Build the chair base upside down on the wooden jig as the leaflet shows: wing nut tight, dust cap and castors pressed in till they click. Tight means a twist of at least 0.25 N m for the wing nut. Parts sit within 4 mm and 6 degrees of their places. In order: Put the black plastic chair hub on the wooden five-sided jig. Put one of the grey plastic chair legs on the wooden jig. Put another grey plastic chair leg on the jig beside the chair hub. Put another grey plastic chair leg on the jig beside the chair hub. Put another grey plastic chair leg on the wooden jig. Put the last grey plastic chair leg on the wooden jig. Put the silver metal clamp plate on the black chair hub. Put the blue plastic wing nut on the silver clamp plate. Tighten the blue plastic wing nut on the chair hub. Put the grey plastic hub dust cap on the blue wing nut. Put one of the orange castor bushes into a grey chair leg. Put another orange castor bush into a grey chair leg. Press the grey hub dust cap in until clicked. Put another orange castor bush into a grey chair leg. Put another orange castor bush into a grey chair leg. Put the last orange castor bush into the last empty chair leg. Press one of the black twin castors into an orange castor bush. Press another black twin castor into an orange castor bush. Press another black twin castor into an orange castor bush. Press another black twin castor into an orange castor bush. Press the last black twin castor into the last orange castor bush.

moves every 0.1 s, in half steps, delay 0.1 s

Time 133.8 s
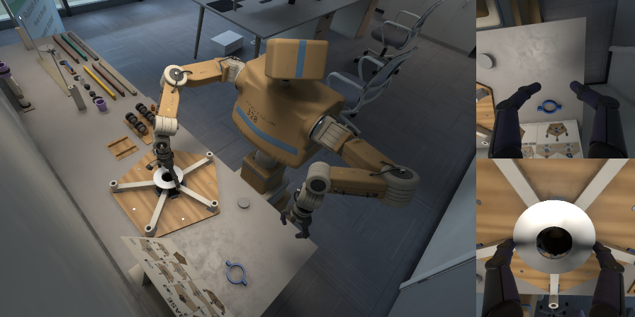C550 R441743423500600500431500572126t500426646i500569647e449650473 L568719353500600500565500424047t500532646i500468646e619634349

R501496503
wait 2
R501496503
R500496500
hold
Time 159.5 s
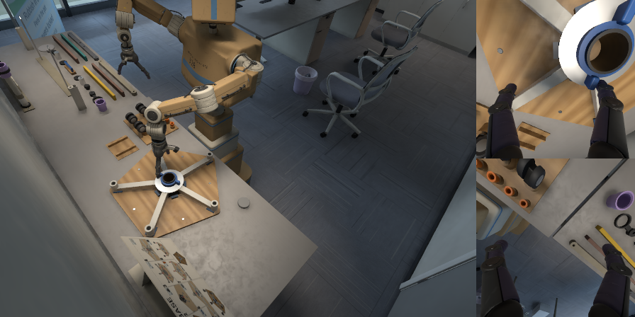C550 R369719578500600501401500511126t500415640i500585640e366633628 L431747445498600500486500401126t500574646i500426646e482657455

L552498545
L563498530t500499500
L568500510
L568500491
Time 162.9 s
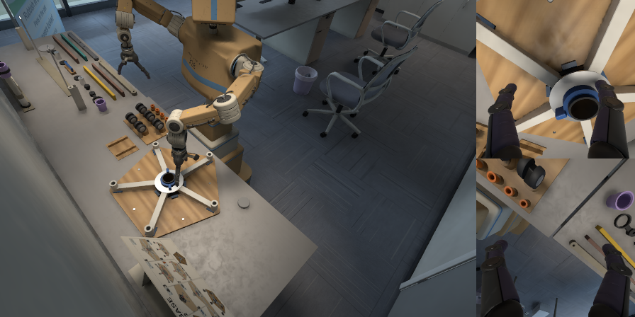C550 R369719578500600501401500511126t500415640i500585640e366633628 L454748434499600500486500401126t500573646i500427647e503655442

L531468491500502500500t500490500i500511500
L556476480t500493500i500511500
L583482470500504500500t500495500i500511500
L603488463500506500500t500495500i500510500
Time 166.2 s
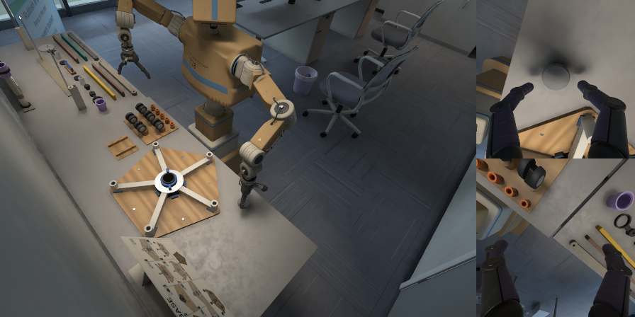C550 R369719577500600501401499511126t500415640i500585640e366633628 L529756405500600501472501404072t500544646i500456647e558659443

L501536503t500490499i500516498
L501528503497500501500t500496500i500507500
L501512503t500502500i500498500
Li500492501
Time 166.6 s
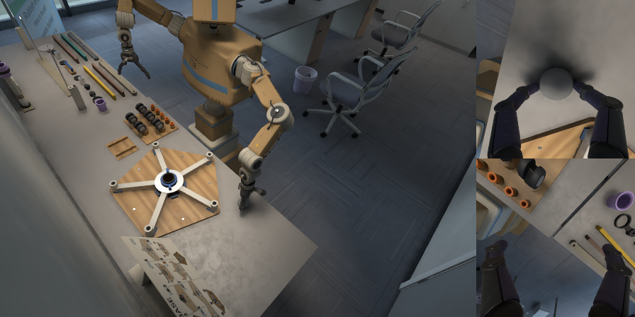C550 R369719577500600501401499511126t500415640i500585640e366633628 L529763405500600500472500404055t500538646i500466646e555662442

Li500493500
Li500497500
Lt500494500i500506500
Lt500488500i500512500
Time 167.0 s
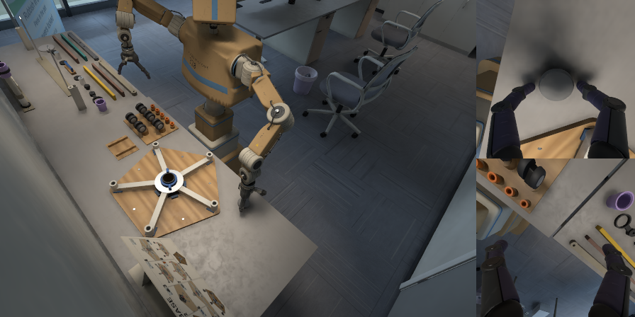C550 R369719577500600501401499511126t500415640i500585640e366633628 L529764405500600500472500404069t500543646i500458647e556662442

Lt500488500i500512500
Lt500499500i500502500
Lt500491498i500516496
Lt500480494i500531490
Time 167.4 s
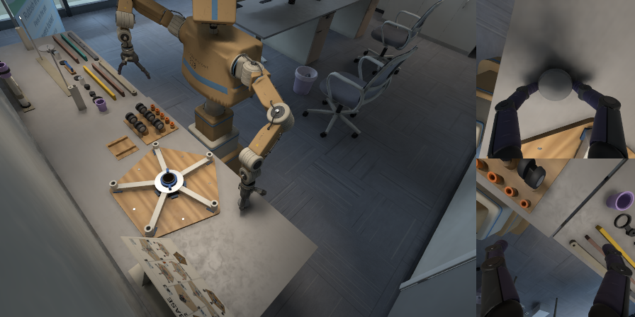C550 R369719577500600501401499511126t500415640i500585640e366633628 L529763405500600500472500404054t500535646i500465647e556662442

Lt500472491i500540484
Li500538486
Lt500471491i500540485
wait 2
L501474503t500478494i500533490
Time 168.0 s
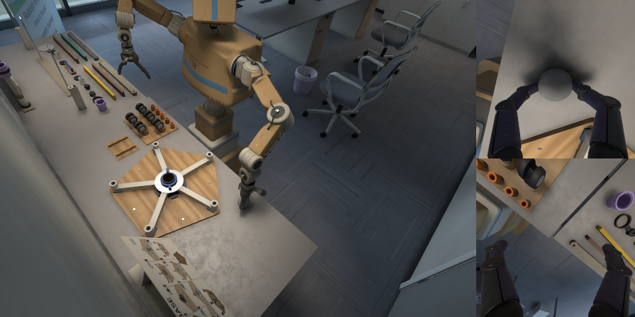C550 R369719577500600501401499511126t500415640i500585640e366633628 L529763405500600500472500404050t500533645i500467646e556662442

L495448504t500482496i500527493
L475424506t500485497i500523495
L451410513500498500500t500487498i500520496
L422416519501496498500t500489498i500517496
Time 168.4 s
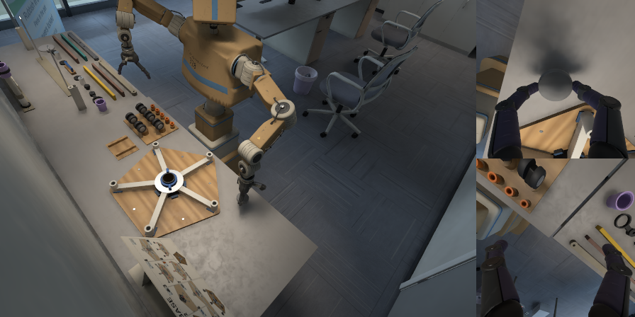C550 R369719577499600501401499511126t500415640i500585640e366633628 L526751406499600499472499404051t500534645i500466646e558659443

L395432524t500490498i500516497
L377448527503496499500t500491498i500514497e409466477
L376464529t500491499i500513498e402464481
L373474530500496500500e393468488
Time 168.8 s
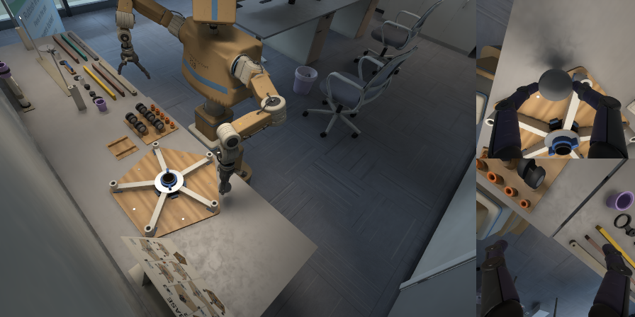C550 R369719577500600501401499511126t500415640i500585640e366633628 L502738410500600500475500403052t500534646i500466646e547652440

L371482530500496500500t500492499i500512498e386476496
L372488529502496501500
L372490529502496501500
L376496529499496502500
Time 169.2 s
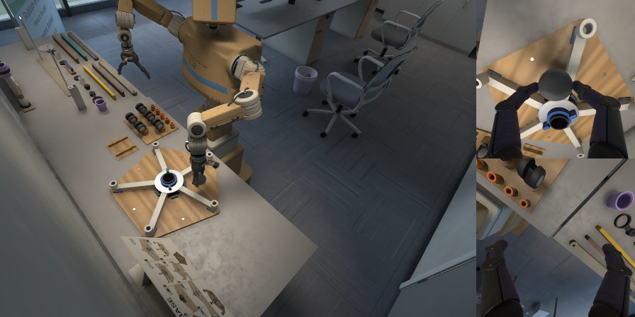C550 R369719577500600501401499511126t500415640i500585640e366633628 L474735417501600500478500402052t500535646i500466647e522647439

L376500529499496502500i500511498
L392504525
L414506519499498502500
L441512514
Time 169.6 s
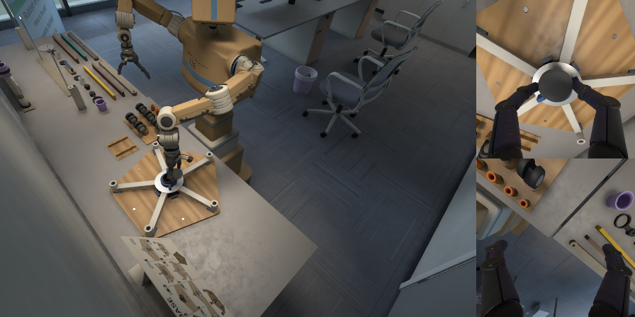C550 R368719578500600501401499511126t500415640i500585640e366633628 L448736422501600501481501402052t500535646i500466647e496649446

L466514510
L485508505
hold
hold
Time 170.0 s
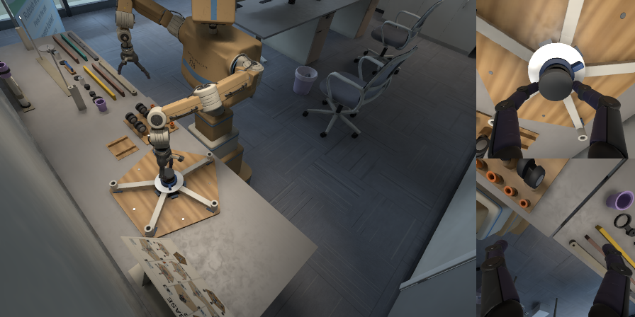C550 R369719578500600501401500511126t500415640i500585640e366633628 L440738424500600500481500402052t500535646i500466647e485653453

hold
hold
L506498501
L509500501
L511500502
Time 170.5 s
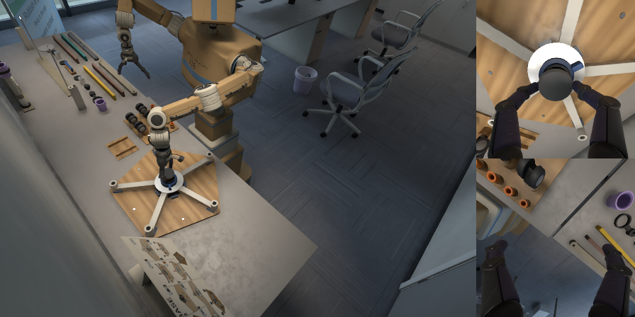C550 R369719578500600501401500511126t500415640i500585640e366633628 L441738423500600500481500402052t500535646i500466647e485653453

hold
hold
hold
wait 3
L504510500499502502500t500486497i500521496
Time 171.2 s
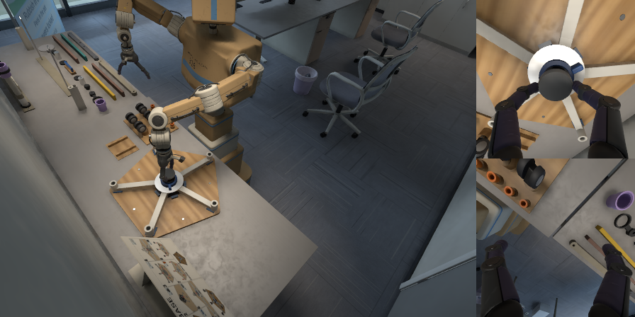C550 R369719578500600501401500511126t500415640i500585640e366633628 L441739423500600500481500402052t500535646i500466647e486653452

L504522500498504503500t500476493i500534489
L503522502499504502500t500471490i500541484
L503518502
L503516502t500471490i500541484
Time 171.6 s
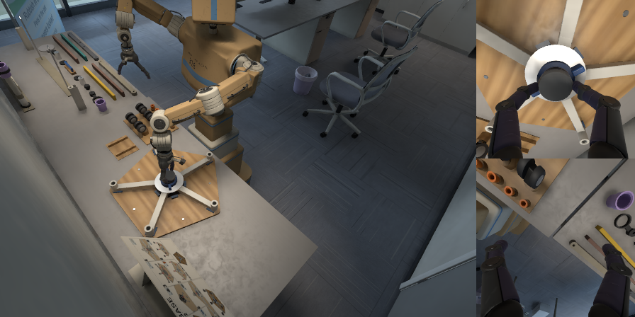C550 R369719578500600501401500511126t500415640i500585640e366633628 L441743423499600499479499402050t500534646i500466646e486655451

L505514503
L506516501
L506518501
L506518501
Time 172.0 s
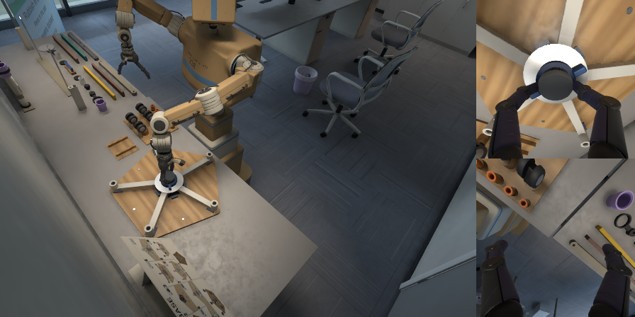C550 R369719578500600500401500511126t500415640i500585640e366633628 L441744423499600499479499402050t500534645i500467645e486657452

hold
L506508501
L508500502
L508498502
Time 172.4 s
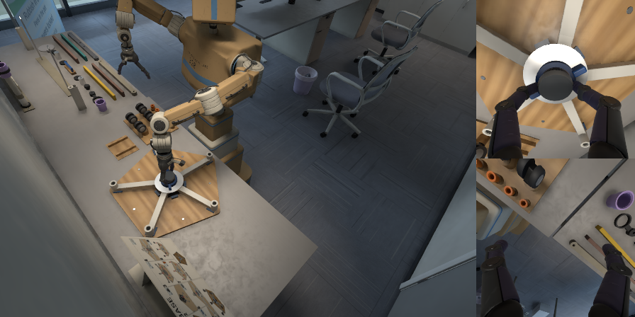C550 R369719578500600501401500511126t500415640i500585640e366633627 L441744423499600499479499402050t500533645i500467645e485657452

L506496501
L506496501
hold
hold
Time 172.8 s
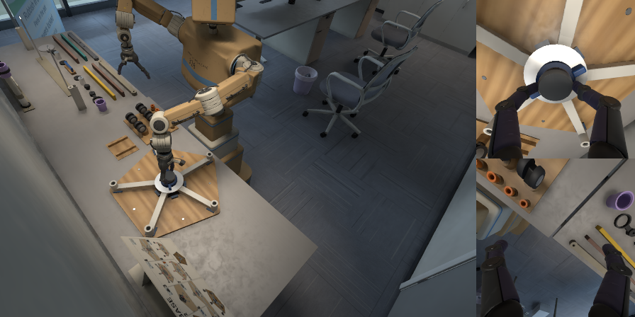C550 R369719578500600501401500511126t500415640i500585640e366633628 L441744423499600499479499402050t500533645i500467646e486656452

L505496503
L505492503
hold
hold
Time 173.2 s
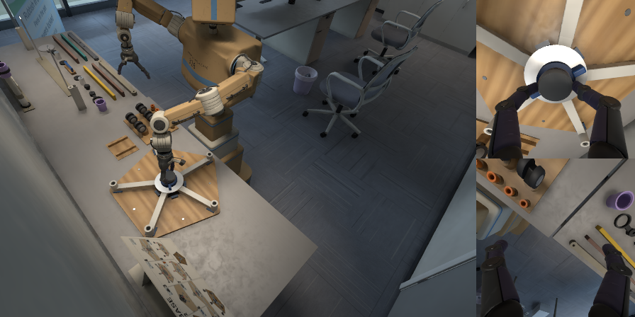C550 R369719578500600501401500511126t500415640i500585640e366633628 L441743423499600499479499402050t500533645i500467646e486656451

hold
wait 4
L503488502
L503478502
L503478502
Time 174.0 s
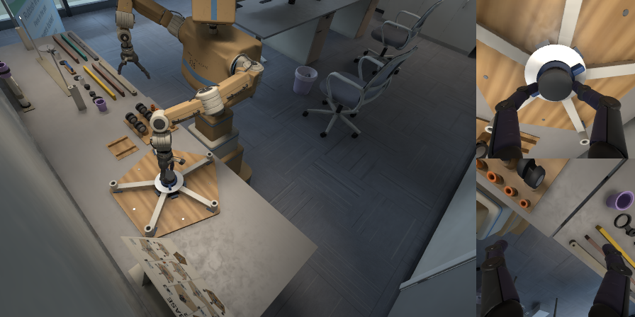C550 R369719578500600501401500511126t500415640i500585640e366633628 L441742423499600499479499402050t500533645i500467646e486655451

L505480503
hold
hold
L503498502
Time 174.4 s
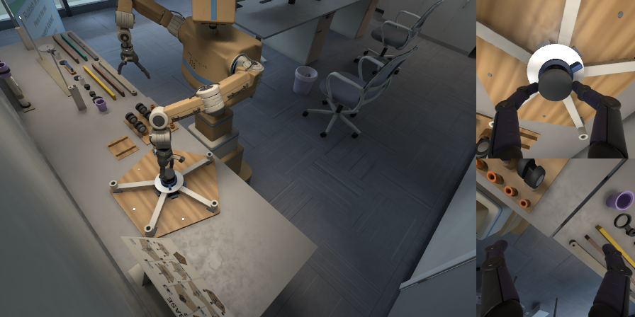C550 R369719578500600501401500511126t500415640i500585640e366633628 L441739423499600499479499402050t500533645i500467646e487653451

hold
hold
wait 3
L506510501499502506500
L509522501498502511500
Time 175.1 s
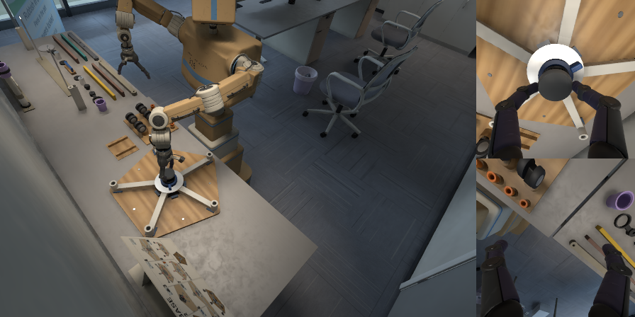C550 R369719578500600501401500511126t500415640i500585640e366633628 L441739423499600499479499402050t500533645i500467646e487653451

L509520501
L503514502
L502510501
L503508502
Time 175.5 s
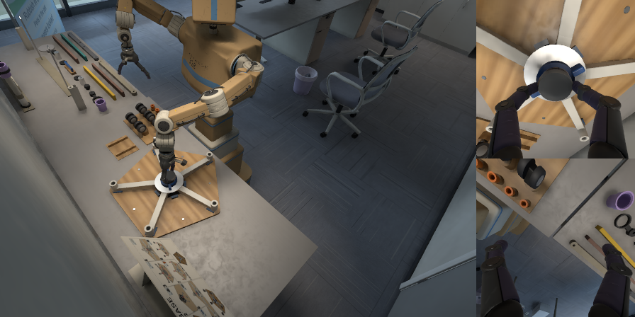C550 R369719578500600501401500511126t500415640i500585640e366633628 L442743423495600499478497402050t500533645i500466646e491655448

L503512502
L504518500
L506522501
L506524501
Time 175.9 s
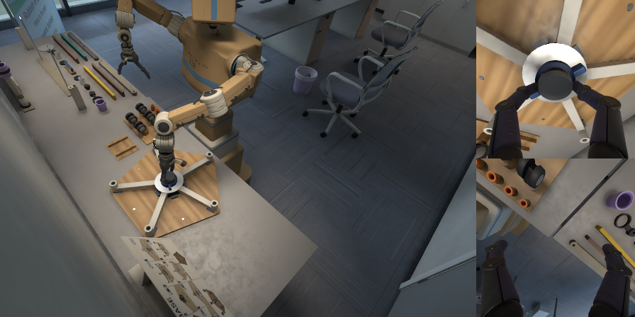C550 R369719578500600500401500511126t500415640i500585640e366633628 L441744423494600499478497402050t500533645i500467646e491656448

L506524501
L506522501
L506510501
L505496499t500480494i500534488
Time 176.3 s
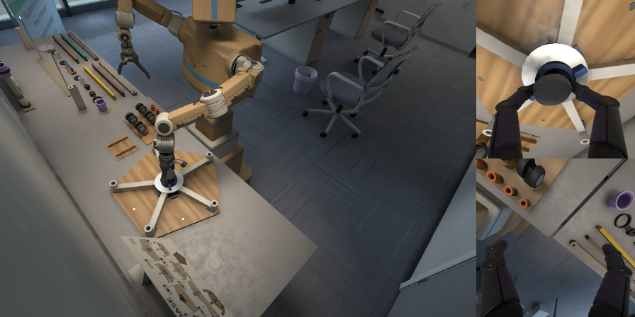C550 R369719578500600501401500511126t500415640i500585640e366633627 L441745423494600499478497402039t500526644i500471644e490657449

L505492499t500479493i500535487
L504490500
Li500536486
hold
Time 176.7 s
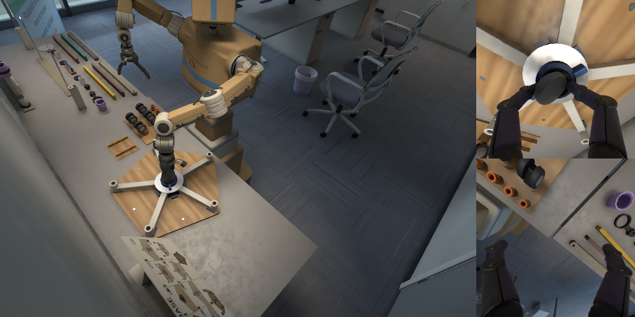C550 R368719577500600501401500511126t500415640i500585640e366633628 L441745423495600499478498403038t500527644i500472645e491656448

Lt500481493i500532487
Lt500482494i500531488
L505494499t500483494i500529489
L505496499t500492497i500519494
L505498499t500508501i500498500
Lt500520501i500482501
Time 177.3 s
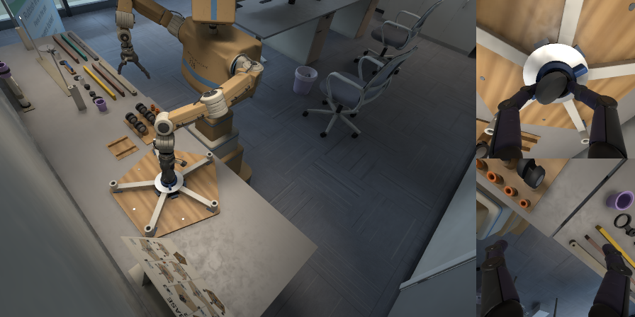C550 R369719578500600501401500511126t500415640i500585640e366633628 L441745423495600499478498403039t500527645i500472646e491656448

Lt500522502i500479501
Lt500517500i500478500
Lt500506500i500491500
Lt500501500i500498500
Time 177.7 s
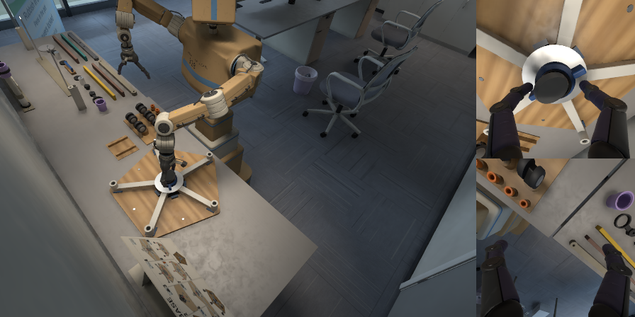C550 R369719578500600501401500511126t500415640i500585640e366633628 L442745423495600499478497402081t500549646i500452647e491656448

L502488504t500486500i500512500
L503472506
L502462524501500503500t500489500i500512500
L497462556501502505500t500499500i500502500
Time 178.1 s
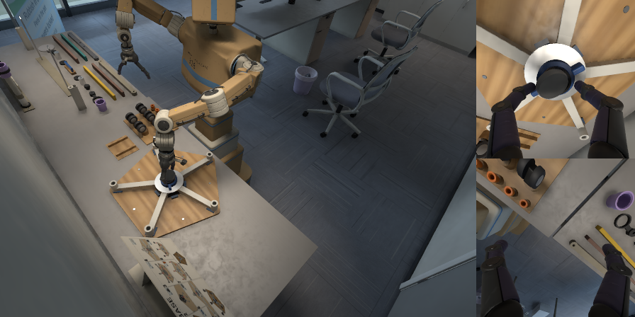C550 R369719578500600501401500511126t500415640i500585640e366633628 L441741424494600498478497402061t500538646i500460647e492654448

L493466586502502508500t500491499i500515498e531474486
L490476611506502510500t500496500i500505500
L487484625506502513500t500496500i500505500
L485492628506502513500t500488497i500516496
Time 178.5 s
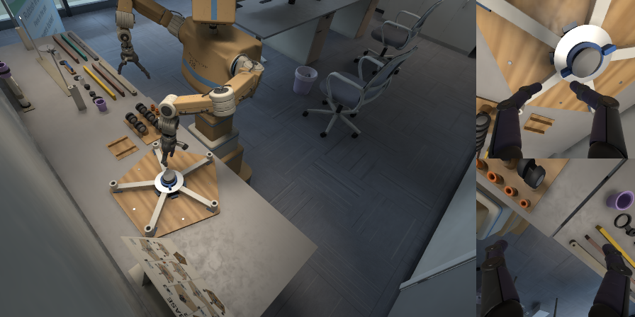C550 R369719578500600501401500511126t500415640i500585640e366633628 L439735444487599500477497403045t500531646i500470646e499649445

L485494628507502511500t500499500i500500501
L486496626507502511500t500502501i500498501
L485500631506502513500i500492502
L487500625505502512500
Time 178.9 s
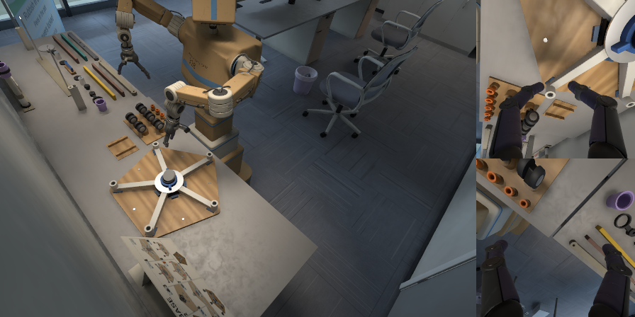C550 R369719578500600501401500511126t500415640i500585640e366633628 L435734472478597503476498403042t500530646i500472647e497652445

L486502626506504510500t500501500e443510534
L487504625506504513500e438512542
L486508626506502513500e434516549
L488514623506502513500
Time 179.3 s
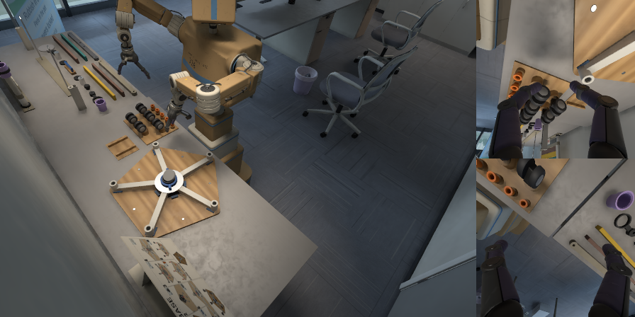C550 R369719578500600501401500511126t500415640i500585640e366633628 L431735499469595507474498403046t500532646i500469647e485654452

L489518612505502512500
L491524590504502509500
L496528562503502506500
L499528537501500505500
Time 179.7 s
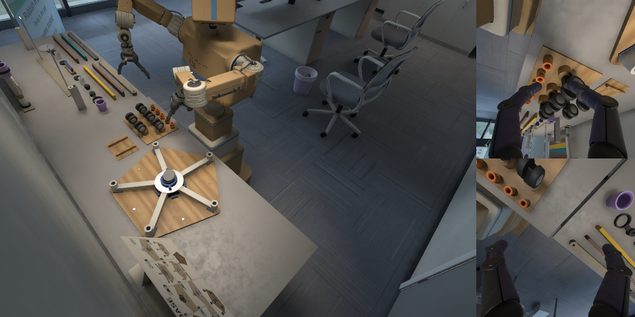C550 R368719578500600501401500511126t500415640i500585640e366633628 L428741522463592510473499404046t500532646i500469647e471659466

L503520515
hold
L502500501
hold
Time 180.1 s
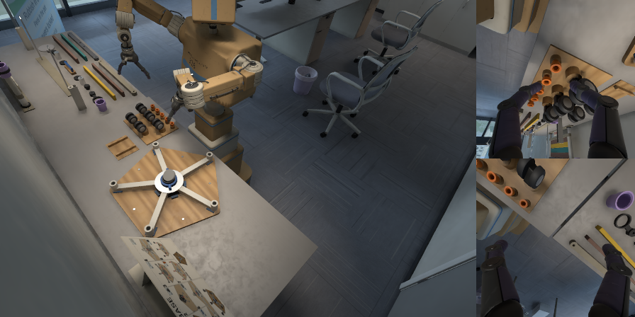C550 R369719578500600501401500511126t500415640i500585640e366633627 L428744525461591510473499404046t500532646i500469647e469664470

hold
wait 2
L504496498
hold
L503498499
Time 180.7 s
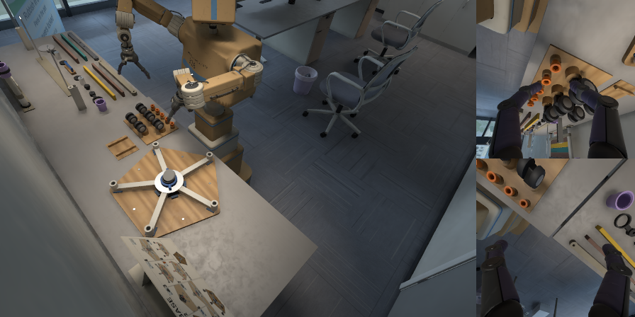C550 R369719578500600501401500511126t500415640i500585640e366633628 L428744525461591510473499404046t500532646i500469647e469664469

hold
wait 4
L501510498503502499500t500494500i500505500
L501526498
L501536498t500494500i500505500
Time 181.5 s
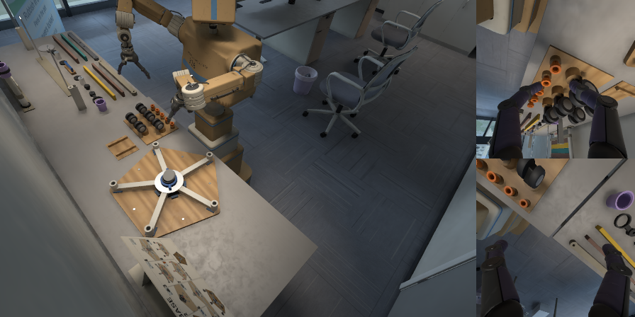C550 R369719578500600501401500511126t500415640i500585640e366633628 L427746525462592511473501404041t500529646i500471647e470665469

L503542499t500494500i500505500
L504538500t500494500i500505500
L503526502t500494500i500505500
L502512501t500494500i500505500
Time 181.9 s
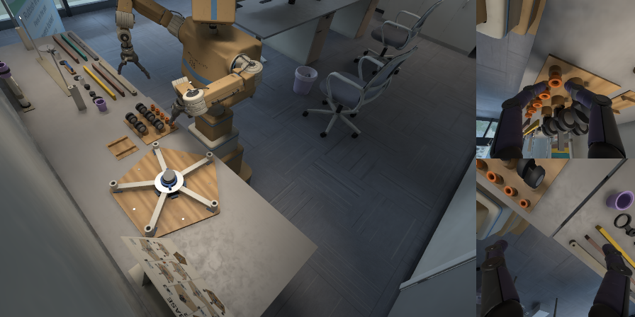C550 R369719578500600501401500511126t500415640i500585640e366633628 L428755525462592512472501404028t500521646i500477647e471672469

L503502499t500494500i500505500
Lt500494500i500505500
Lt500498499i500504499
Lt500495497i500509496
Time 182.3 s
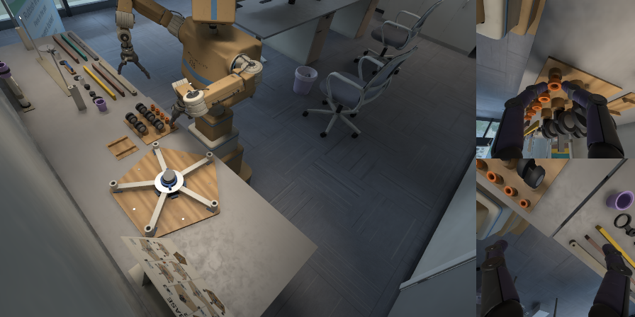C550 R369719578500600501401500511126t500415640i500585640e366633628 L427756525461592512472500404021t500517647i500480647e471673469

Lt500492496i500514495
L502494501i500512495
L502476501t500493498i500510497
L504456498t500494498i500508497
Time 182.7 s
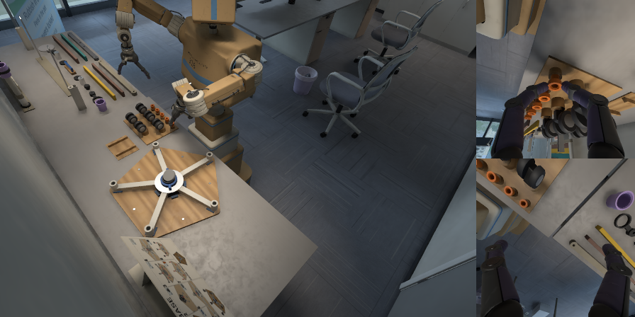C550 R369719578500600501401500511126t500415640i500585640e366633628 L427755525461592512472501404019t500517646i500481646e471673469

L513442482500502500500e507452481
L523440460t500495498i500507498e523446460
L538448427500502500500i500507498
L552458401500504500500i500506498
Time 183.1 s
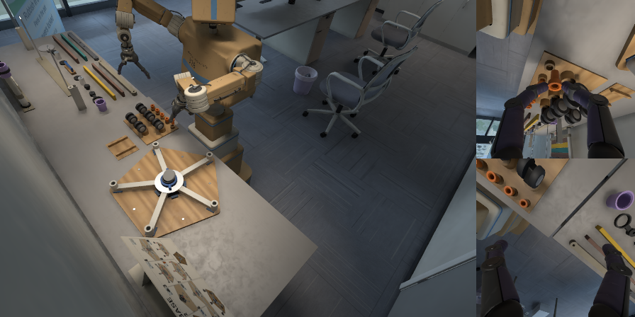C550 R368719578500600501401500511126t500415640i500585640e366633628 L430745521461591512472501404020t500517646i500481646e473664464

L561470389500506500500
L563478386501506498500
L561484385501506498500
L562486383498506499500t500496499
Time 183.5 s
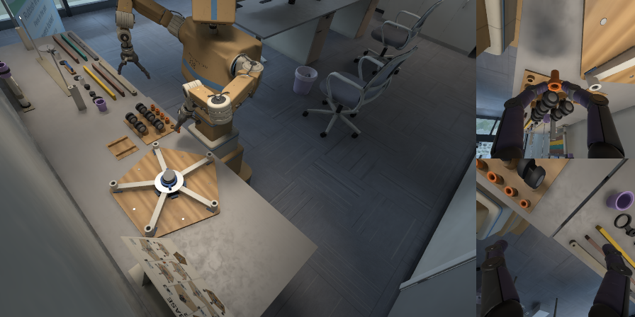C550 R369719578500600501401500511126t500415640i500585640e366633628 L443738494462591514468501405020t500517646i500480646e497659445

L563490386498504499500e635490468
L562492388500504500500e625488485
L561492385500506500500
L562494383500506500500
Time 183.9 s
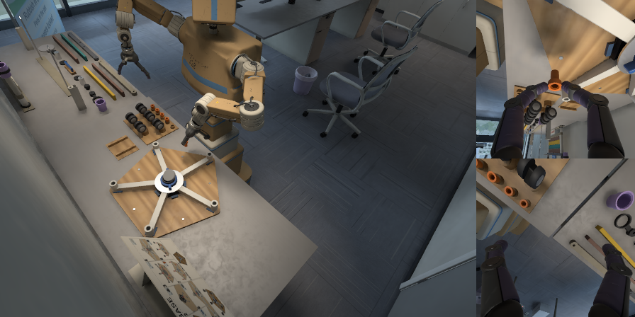C550 R369719578500600500401500511126t500415640i500585640e366633628 L456736468462591515464501407020t500517646i500481646e527658437

L561496385498504499500
L561496385498504499500
L561496385498506499500
L561498385498506499500
